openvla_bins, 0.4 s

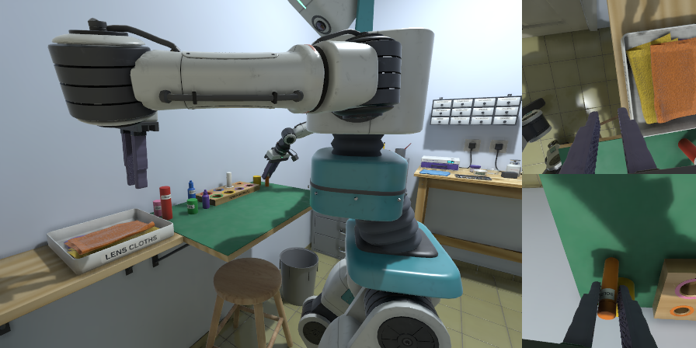R 29 10 1287, -38 71 59, -73 15 -66, 23. L -285 16 568, -5 97 25, -80 -19 57, 25. Base. Camera 336, -1 -98 -21

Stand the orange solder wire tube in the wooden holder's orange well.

128 128 128 128 128 128 33 128 128 128 128 128 128 50 128 128 128
